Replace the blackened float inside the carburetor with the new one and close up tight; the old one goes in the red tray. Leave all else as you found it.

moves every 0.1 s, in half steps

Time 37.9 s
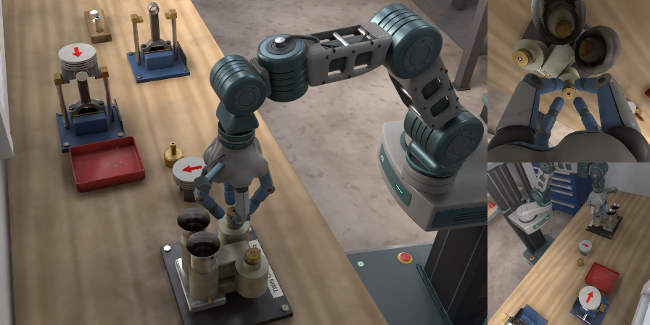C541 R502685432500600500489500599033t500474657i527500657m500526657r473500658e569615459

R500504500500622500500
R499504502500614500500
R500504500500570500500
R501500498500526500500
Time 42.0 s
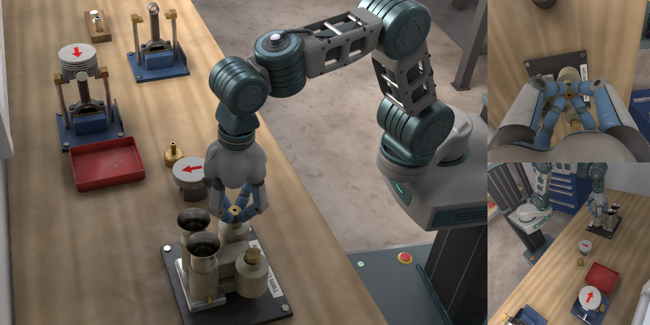C541 R502685432500600500586500450017t500483656i519500657m500519657r483500657e565611467

R500500500500388500500
R500500500500396500500
R500500500500434500500
hold
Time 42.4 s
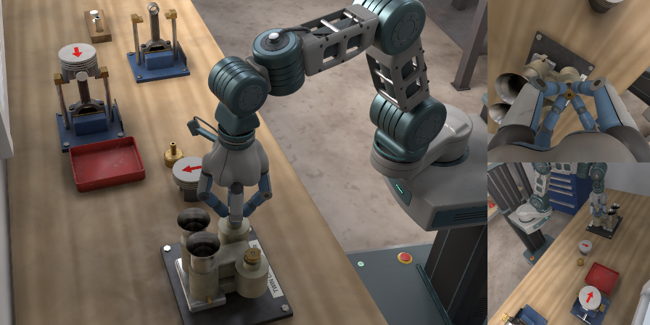C541 R502685432500600500600500507017t500483656i519500657m500519657r483500657e563610469

hold
Rt500531479m501454459
R502494501
R503466502
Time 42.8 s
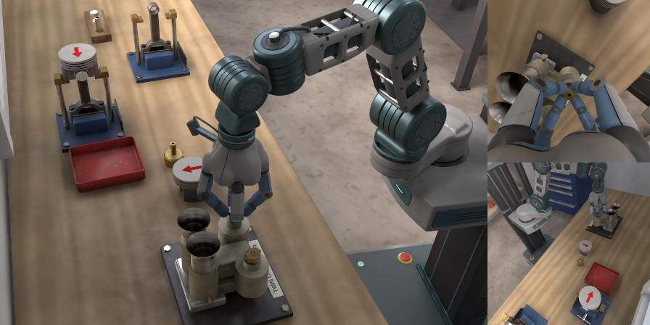C541 R502684432500600500600500507017t500483656i519500657m500519657r483500657e563610469

R511446505500502500500
R539472513500508500500
R566518522500514500500e563478516
R576548526500516500500
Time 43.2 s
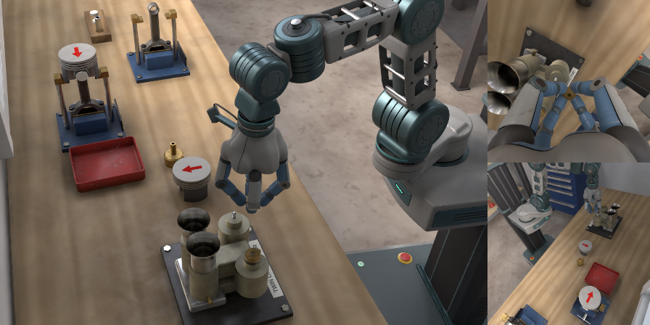C541 R511682435499600500600501500016t500483656i518500657m500519657r483500657e571607472

R574562525501518498500
R568572523501518498500
R562576522500518500500
R553578516500516500500
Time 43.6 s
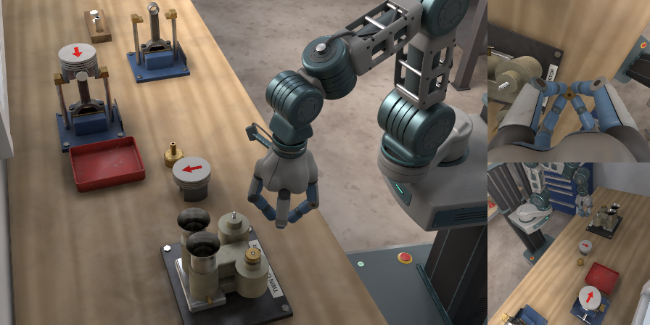C541 R526698440499600500599501487016t500483656i518500657m500519657r483500657e582604475

R541580514500514500500
R524574510500510500500
R511560505500506500500
R503542502
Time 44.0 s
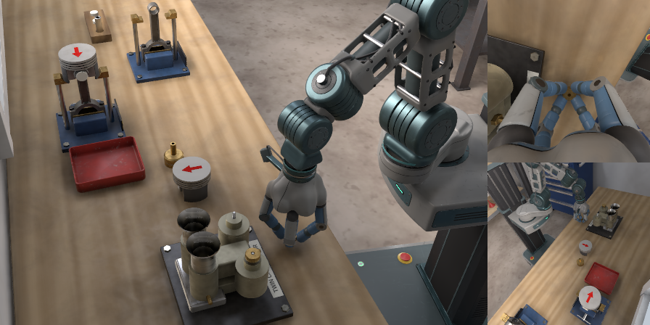C541 R530712442500600500598500480016t500483656i518500657m500519657r483500657e580605473

R502528501t500530480m501454458
R500514500
hold
R500502500
hold
Rt500523486i462500472m501462471r537500472
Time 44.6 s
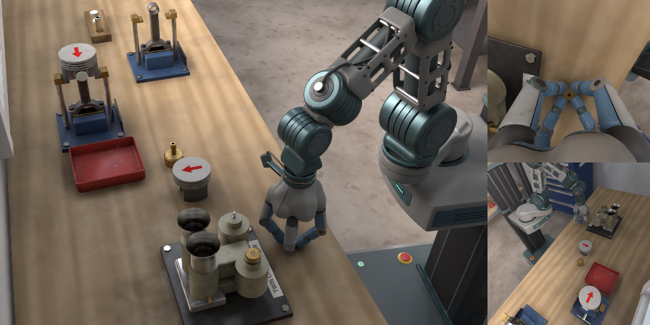C541 R530715442499600500598501481017t500482656i519500657m500519657r482500657e579605472

R500500500t500508496i486500493m500486493r514500493
R500498500t500499500i501500500m500501500r499500500
R500498500t500497500i503500500m500503500r497500500
R500498500t500495500i505500500m500504500r495500500
Rt500490501i509500500m500509500r490500500
R500492500
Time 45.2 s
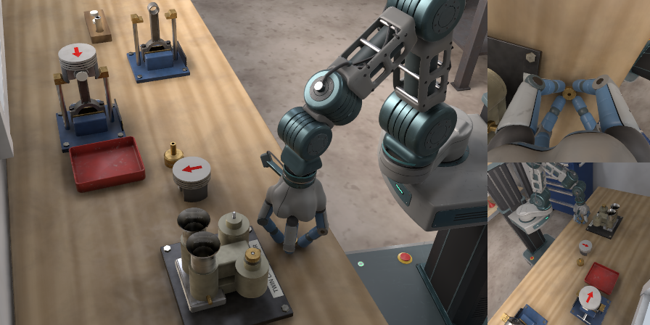C541 R530715442500600500598500481029t500476657i525500657m500524657r476500657e579605472

R498466499t500495501i505500500m500505500r494500500
R496436500e532494513
R489414498
R479406492
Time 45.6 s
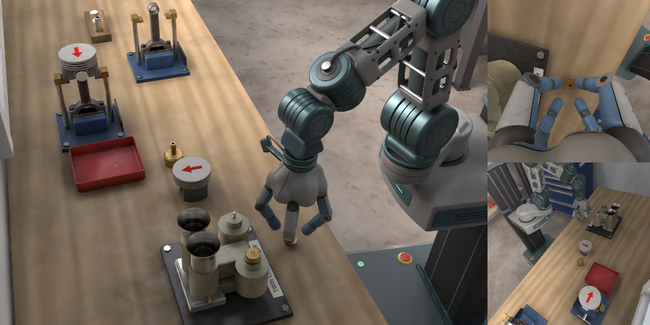C541 R529703441499600499598501481039t500471657i529500657m500529657r470500657e584604475

R461410487501500498500
R442420483
R428436476
R418452473
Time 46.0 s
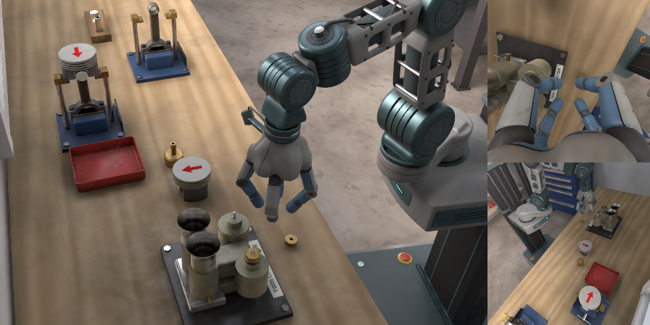C541 R518685438500600500598500481039t500471657i529500657m500529657r470500657e579605474

R412468471
R415486473
R443518481
R475546491
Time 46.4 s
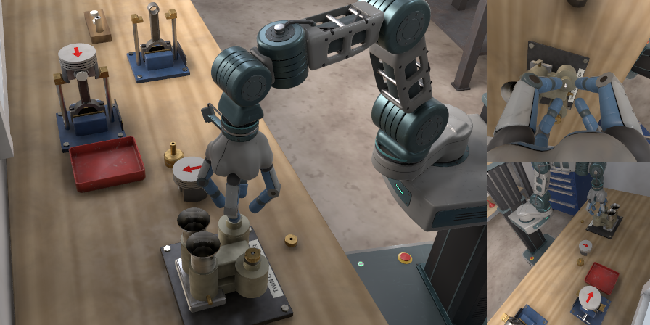C541 R502683433501600500598500481039t500471657i529500657m500529657r470500657e564610469

R495546497
R500534500
R499518502
hold
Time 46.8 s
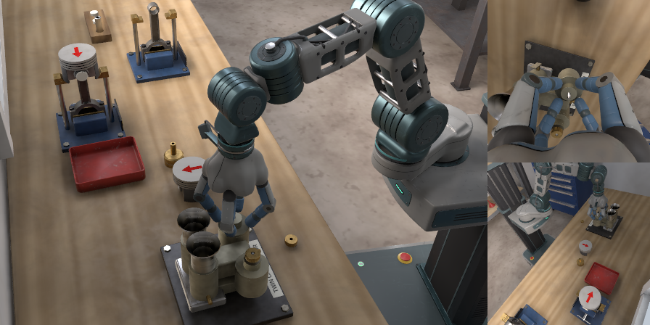C541 R502690432500600500598500481039t500471657i529500657m500529657r470500657e563611468

R502500501
hold
hold
Rt500505500i496500500m500496500r504500500
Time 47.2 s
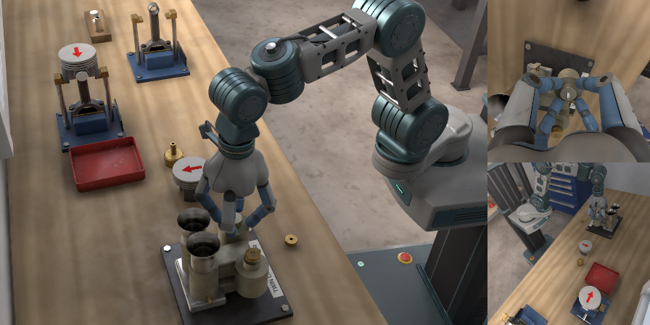C541 R502690432500600500598500481039t500471657i529500657m500529657r470500657e563611468

hold
Rt500505500i496500500m500496500r504500500
Rt500505500i496500500m500496500r505500500
Rt500505500i496500500m500496500
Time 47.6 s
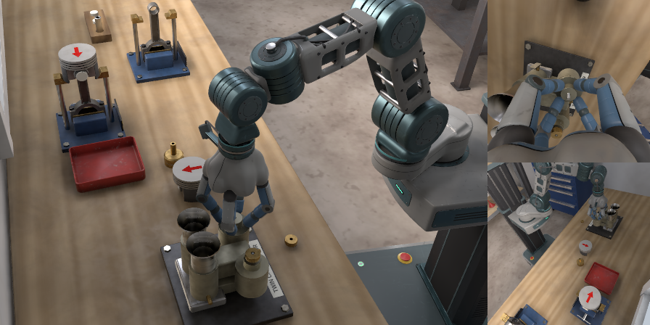C541 R502690432500600500598500481029t500477658i525500657m500525657r475500657e563611468

Rt500501500i496500500m500496500r505500500
R500500500i496500500m500499500r505500500
Rt500504498i497500498m500496498r504500498
Rt500511495i489500494m500488494r511500494
Rt500516493i480500490m500480490r519500490
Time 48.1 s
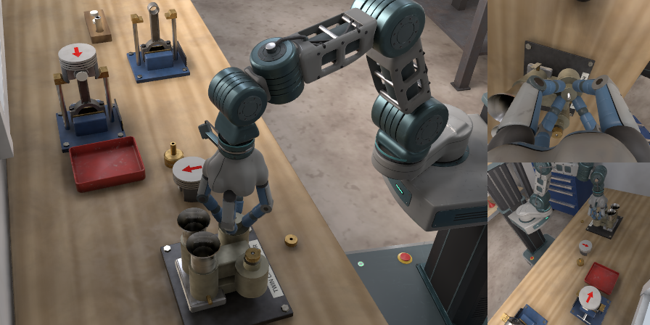C541 R502690432500600500598500481024t500479657i522500657m500522657r478500657e563611468

R500498500t500516493i479500489m500478489r521500489
R500484500
R500468500
R502456501t500514493r520500489
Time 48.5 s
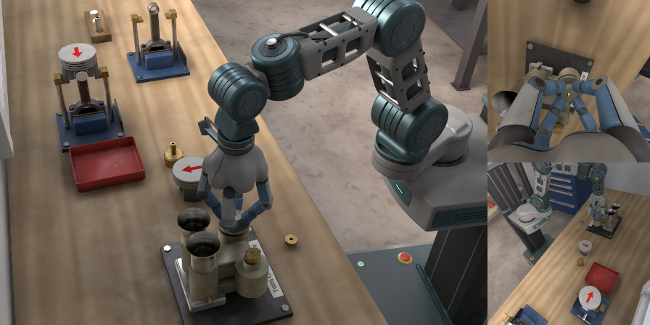C541 R502687432500600500598500481022t500480657i521500656m500521657r480500657e563610469

R502458501
R500474500
hold
hold
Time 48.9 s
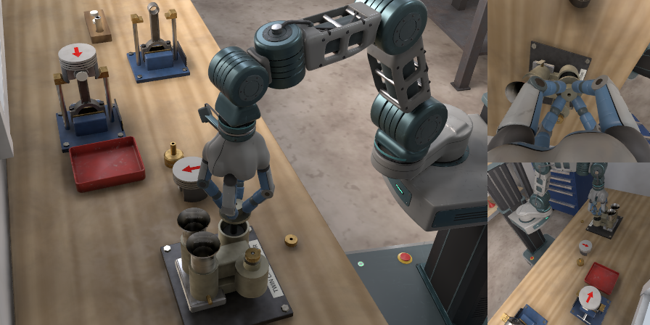C541 R502681432500600500598500481022t500480657i521500656m500521657r480500657e564610469

hold
R499466502e506500494
R497442508500502500500e506498499
R495472535500504500500
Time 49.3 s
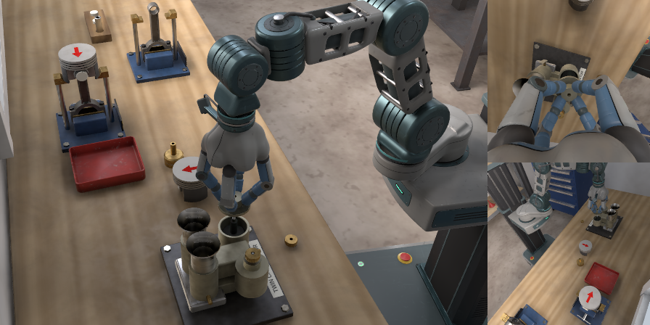C541 R502675433500600500598500480022t500480657i521500656m500521657r480500657e564610469

R486524564500508500500
R481556576500512500500
R483566574500512500500
R484572568500512500500
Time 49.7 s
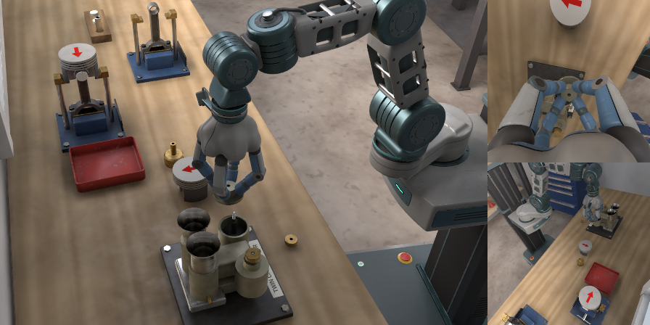C541 R498684447500600500596500473022t500480657i521500656m500521657r480500657e564608475

R484576563500512500500
R487580551500510500500
R492580540502508501500
R496572521
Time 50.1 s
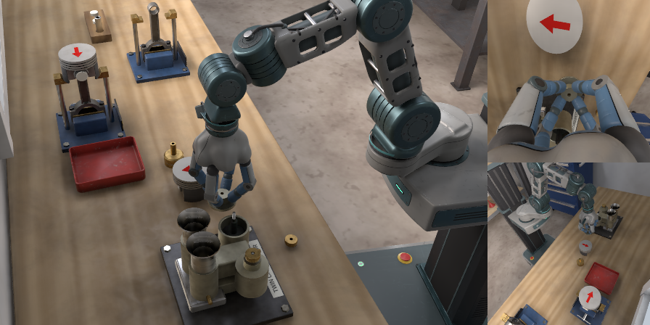C541 R495701458500600500594500466022t500480657i521500656m500521657r480500657e559609478

R499560506
R500542500
R500528500
hold
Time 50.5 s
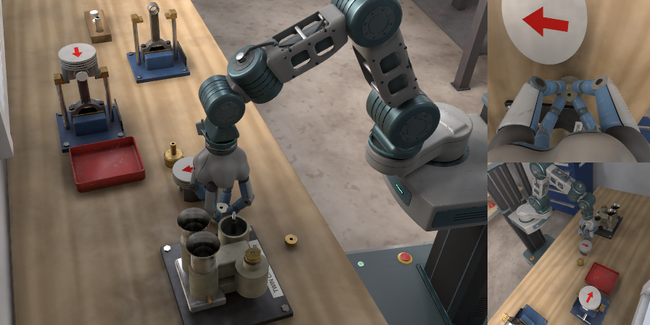C541 R495711459500600500594500465022t500481657i521500656m500521657r480500657e556611478

R500504500
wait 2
R501502498t500510495i485500492m500484492r515500492
R501498498t500504499i495500498m500494498r505500498
Rt500499500i501500500m500501500r499500500
R500498500t500497500i503500500m500503500r497500500
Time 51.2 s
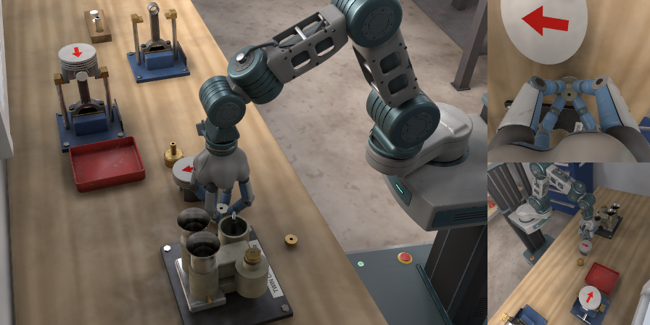C541 R495711459499600500594501465024t500479658i522500657m500523657r478500657e556611478

Rt500495500i505500500m500505500r495500500
R500492500t500492500i508500500m500507500r493500500
R500460500i505500500m500505500
R502424497i503500501
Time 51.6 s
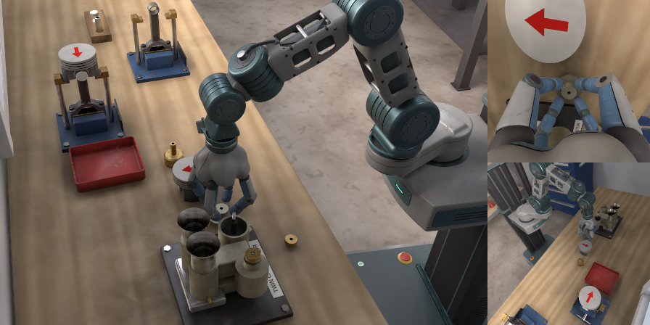C541 R495708459500600500594501465038t500472657i529500657m500529657r472500657e557610478

R506404483e534488498
R510402461e531492488
R516416432501498498500e521498478
R520434414e511504467
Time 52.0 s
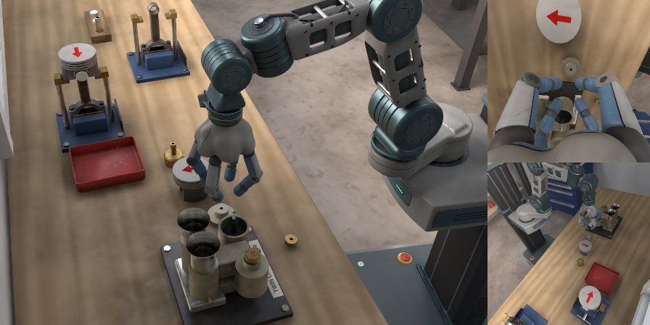C541 R497688451499600500594501466040t500470657i530500658m500530657r471500657e564608476

R523450402e505508458
R523468402498498499500e501510456
R514512436
R505552473
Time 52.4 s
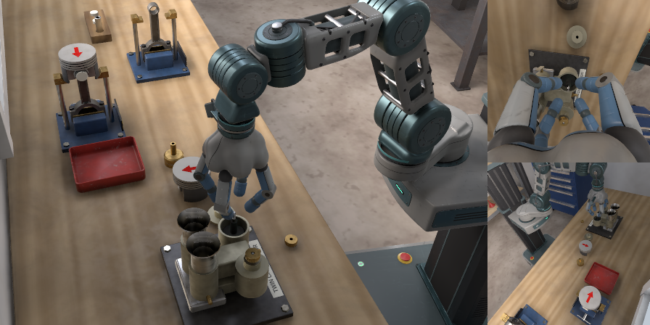C541 R502682433500600500594500467040t500470657i530500658m500530657r471500657e564610468

R500560496
R500544500
R500520500
R500506500
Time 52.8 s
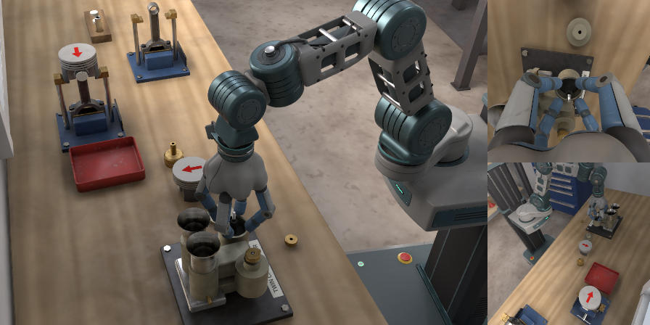C541 R502692432500600500594500467040t500470657i530500658m500530657r471500657e563611467

hold
hold
Rt500505500i495500500m500496501r504500501
hold
Rt500505500i494500500m500496500r504500500
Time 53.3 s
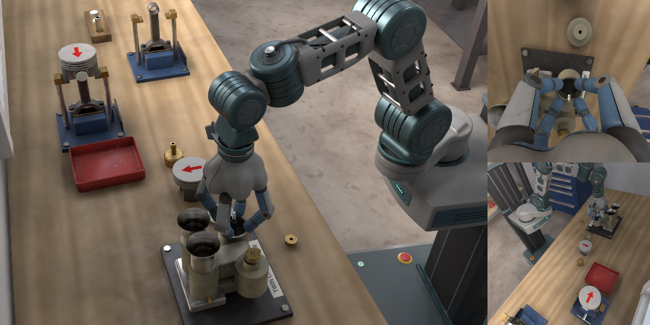C541 R502692432500600500594500467034t500474657i526500658m500527658r473500658e563611467

Rt500505500i494500500m500494500r506500500
Rt500505500i495500500m500494500r506500500
Rt500505500i494500500m500495500r505500500
Rt500505500i494500500m500494500r506500500
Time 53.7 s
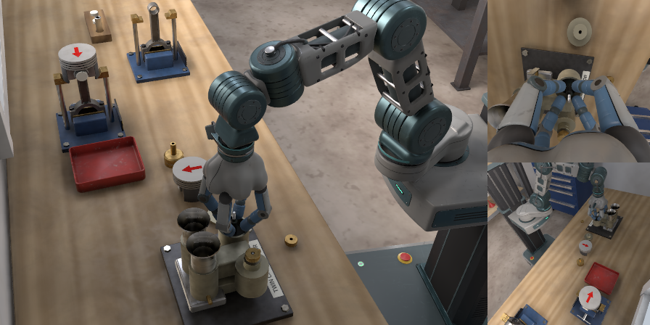C541 R502692432500600500594500467022t500480657i520500658m500521658r479500658e563611467

Rt500505500i494500500m500494500r506500500
Rt500505500i494500500m500495500r506500500
Rt500505500i494500500m500494500r506500500
Rt500505500i499500500m500494500r506500500
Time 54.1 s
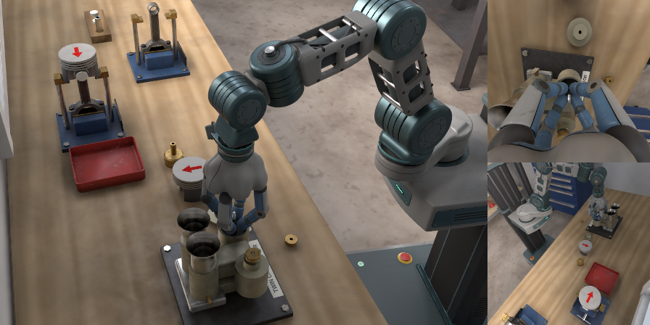C541 R502692432500600500594500467011t500485658i515500658m500515658r485500658e563611467

Rt500501499i497500499m500499499r502500499
Rt500506496i489500494m500491494r510500494
Rt500511494i481500490m500484490r516500490
R500480500i482500490m500484491r517500491
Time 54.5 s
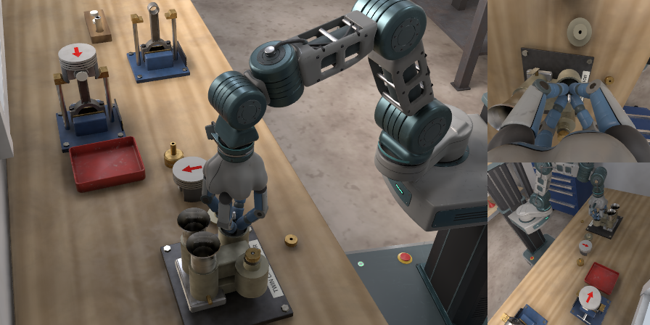C541 R502692432500600500594500467007t500487657i513500658m500513657r487500657e563611467

R500442500t500510495r516500491
R500404500
R502380501t500511494i480500489m500483491r518500490
R498390499t500512493i478500487m500481489r520500488e503506488
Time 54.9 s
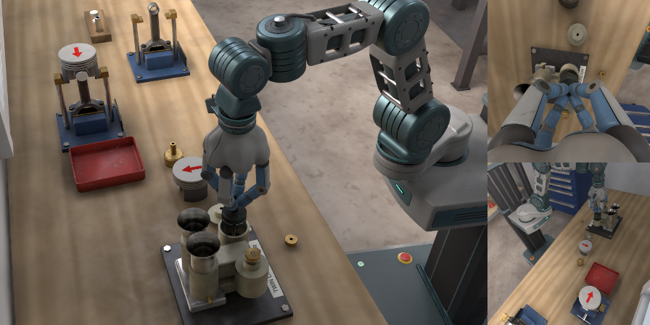C541 R502674432499600500594500467007t500487657i513500658m500513657r487500657e564610469

R493428503501504503500t500514492i476500485m500479487r522500486e509514470
R493460507500506504500e512510477
R493470512499508506500e507504493
R492470514499508506500e502502501
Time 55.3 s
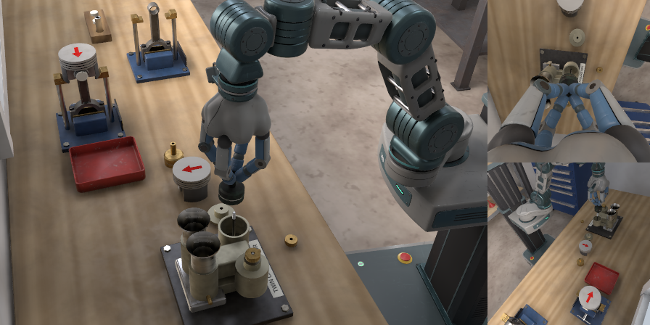C541 R500662433496600499593503463006t500488657i513500658m500513657r487500657e566611465

R492470509499508506500e499500502
R492468505499508506500e498500503
R493468507499508506500t500509495i483500490m500485492r515500491e498500503
R480478521498512511500e497502508
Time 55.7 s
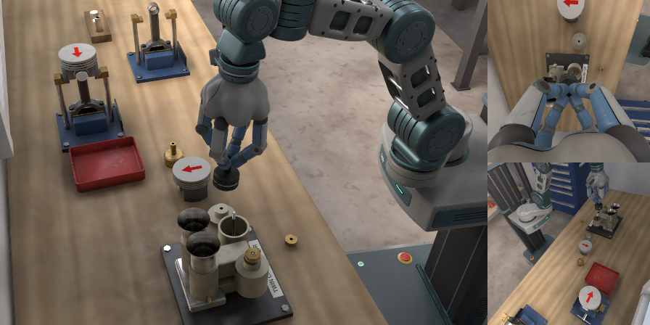C541 R499656435492600498590507458006t500488657i513500658m500513657r487500657e566612466

R452494543494522517500e495510509
R432508561491530523500
R426526570488534523500t500510495i482500490r517500491
R426540570486536522500t500511494i480500488m500482490r519500489
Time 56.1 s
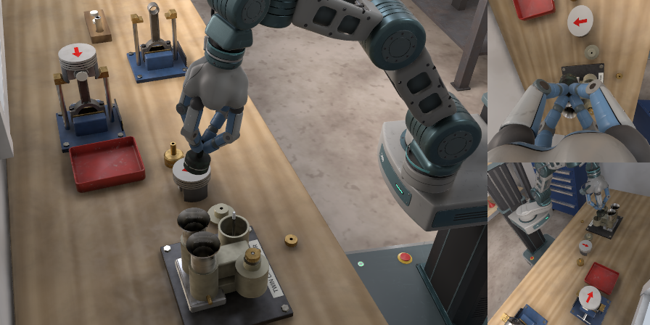C541 R486657446477597496579516440006t500487657i513500658m500513657r487500657e564617467

R424550573485540521500t500513493i478500486m500480488r521500488
R416556579483546520500i477500485m500479487r522500486
R409560582483548516500r522500487
R405562585482550510500
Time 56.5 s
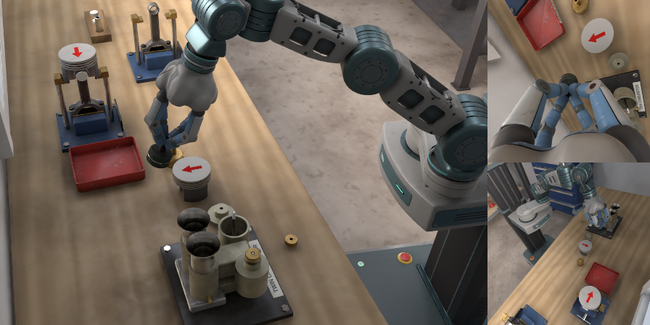C541 R468668462463593494554516417006t500488657i512500657m500513657r487500657e558633473

R402564585483550504500
R404562584485546498500
R406560580487542494500
R412556577490538494500
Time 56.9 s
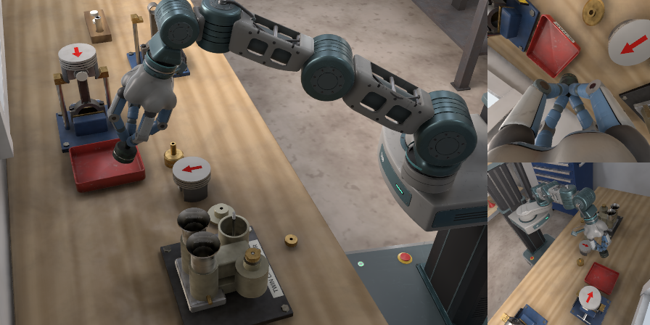C541 R448681480462593496523505403006t500488657i512500657m500513657r487500657e541641481

R423550568491530495500
R436540554493522496500
R454528540497514498500
R478514520
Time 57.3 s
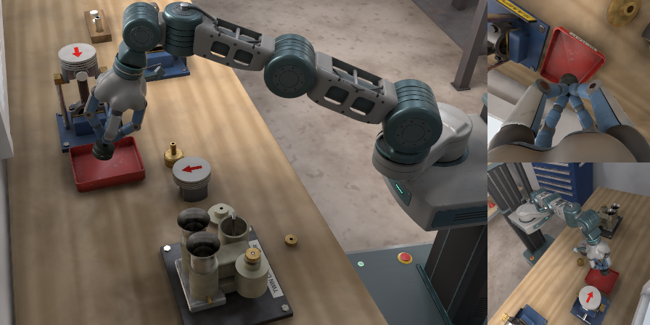C541 R435690492466594498505500400006t500488657i512500657m500513657r487500657e527646490

hold
hold
hold
R497522505
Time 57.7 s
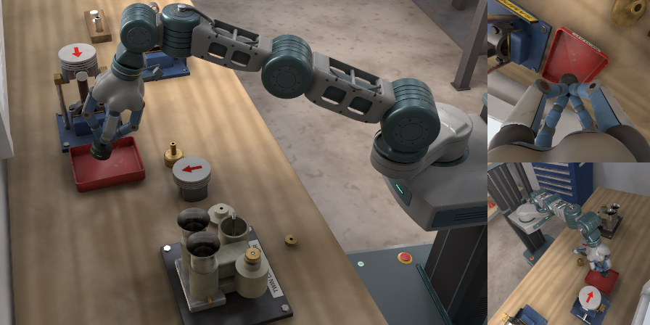C541 R434691493465594498505500400006t500488657i512500657m500513657r487500657e526647490

R494542510
R493546512
R494538510
R496528507
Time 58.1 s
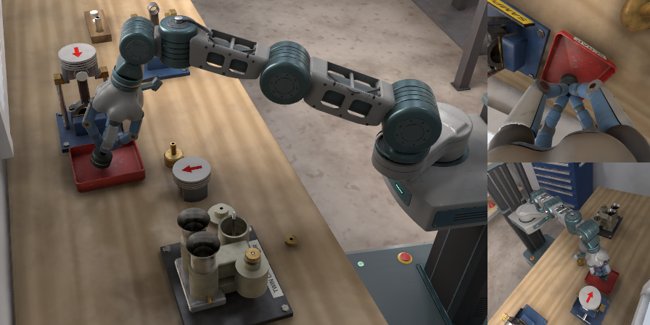C541 R433699495465594498505500400006t500488657i512500657m500513657r487500657e526651491

R498520503
R498510503
hold
hold
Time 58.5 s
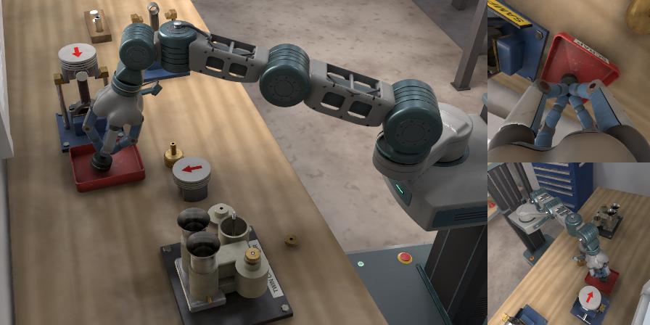C541 R432702495465594498505500400006t500488657i512500657m500513657r487500657e526652491

hold
R500500500t500510495i482500490m500484492r517500491
R500498500t500503498i494500497m500495497r506500497
Rt500499500i501500500m500501500r499500500
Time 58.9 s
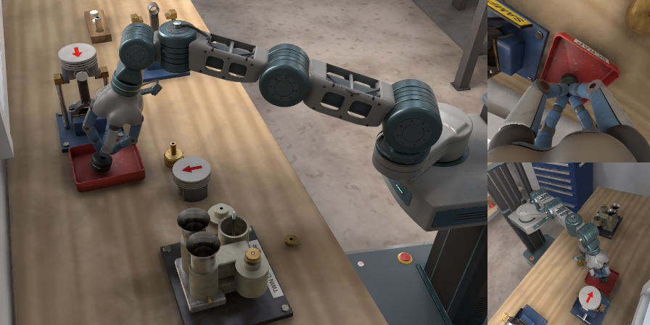C541 R432702495465594498505500400007t500487657i513500658m500513657r487500657e526652491

R500498500t500497500i503500500m500503500r497500500
R500498500t500495500i504500500m500505500r495500500
R500492500t500484500i517500499m500516500r484500500
R502464501t500486500i515500499m500513500
